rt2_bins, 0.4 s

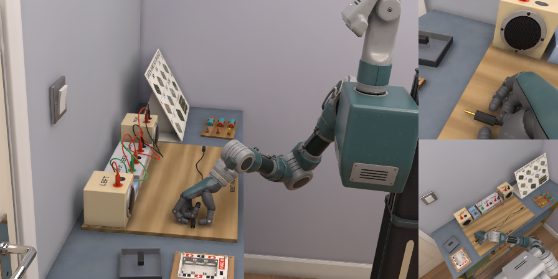R 452 64 8, -4 48 -88, 100 8 0, 13, tips 18 27 106, 17 67 107, 7 43 74, -10 41 66, -21 39 59. Base. Camera 296 1306 776, 10 -92 -38, -99 -13 6

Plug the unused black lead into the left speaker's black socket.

0 128 128 129 128 128 128 243 128 132 128 129 123 128 128 128 128 128 128 128 128 128 128 128 128 128
